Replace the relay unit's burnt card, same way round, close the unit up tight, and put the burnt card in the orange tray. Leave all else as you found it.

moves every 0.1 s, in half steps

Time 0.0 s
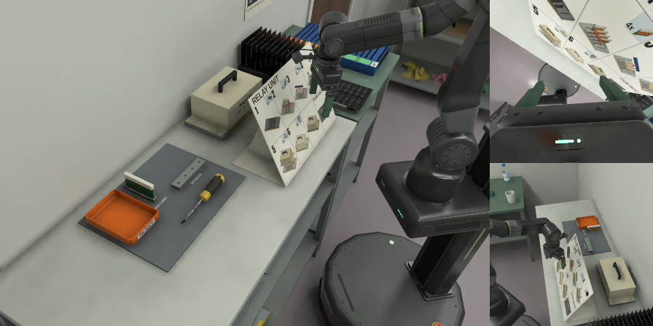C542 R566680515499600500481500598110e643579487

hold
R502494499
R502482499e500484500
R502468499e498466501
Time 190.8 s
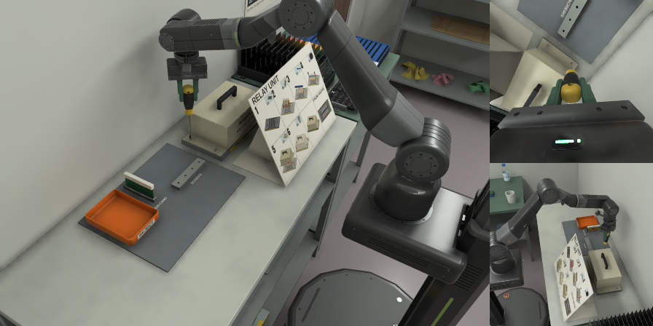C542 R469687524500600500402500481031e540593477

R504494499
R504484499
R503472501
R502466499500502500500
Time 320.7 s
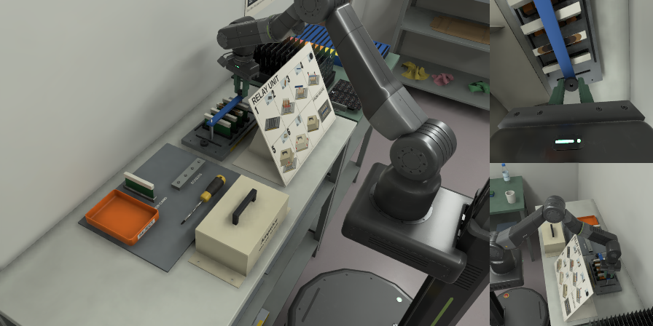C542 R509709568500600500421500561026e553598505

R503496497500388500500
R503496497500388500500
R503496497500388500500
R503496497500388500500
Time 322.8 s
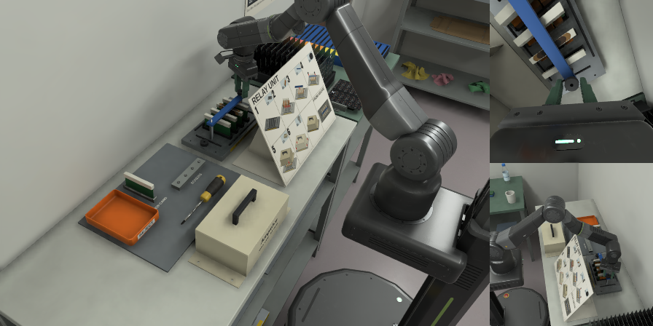C542 R510709568500600500455500589034e553598505

R501498497499612498500
R501498497499610498500
R499498498502610499500
R499498498502612499500
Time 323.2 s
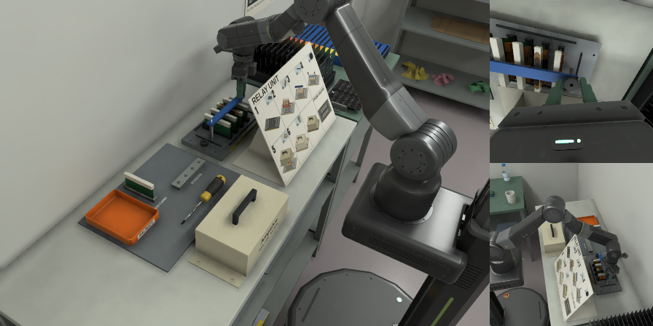C542 R510709568500600500535500594034e553598505

R501498497500612500500
R501498497500610500500
R501498497500610500500
R501498497500610500500
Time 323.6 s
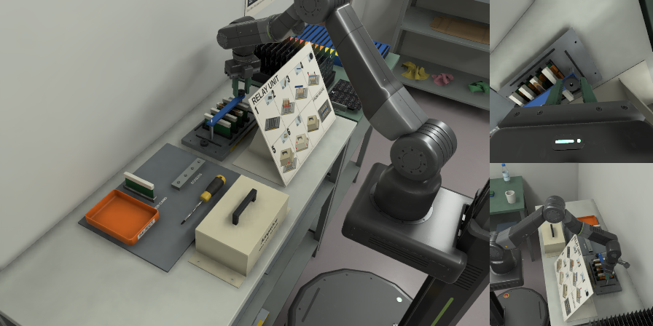C542 R510709568500600500593500538034e553598505

R502498499500612500500
R502498499502612499500
R501498497502604499500
R501498497500564500500
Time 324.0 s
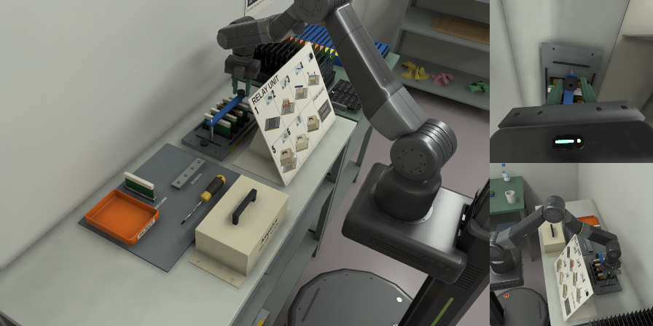C542 R510709568500600500593500463034e553598505

R501498497500524500500
hold
R499498498500500500466
hold
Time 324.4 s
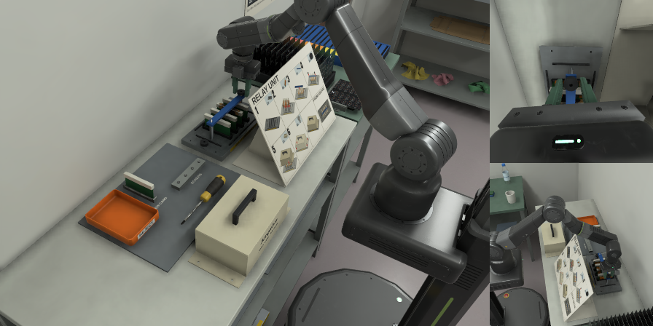C542 R509709568500600500591500459034e553598505

hold
hold
hold
hold
R501498497500492500500
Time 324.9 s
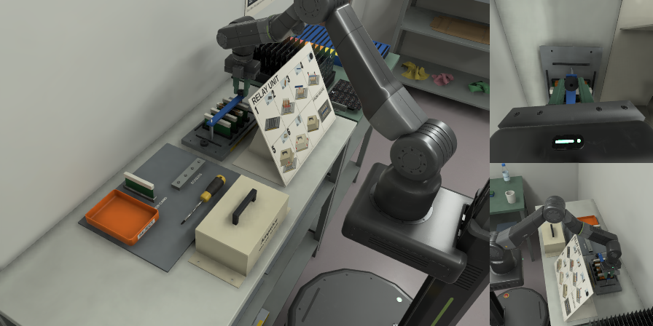C542 R509709568500600500591500459025e553598505

R501498497500454500500
R501498497501412502500
R501496497501392502500
R501496497500390500500
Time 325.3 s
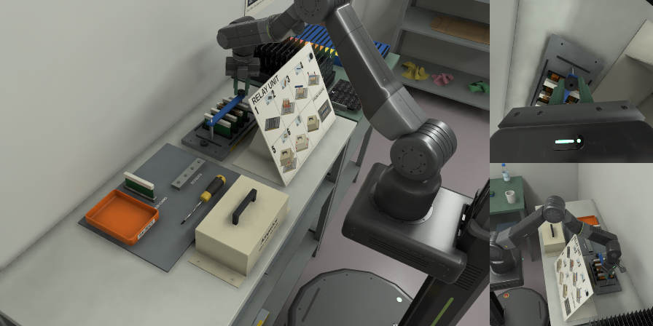C542 R510709568500600500599500512025e553598505

R501496497500390500500
R501496497498388501500
R501496497498388501500
R501496497500388500500
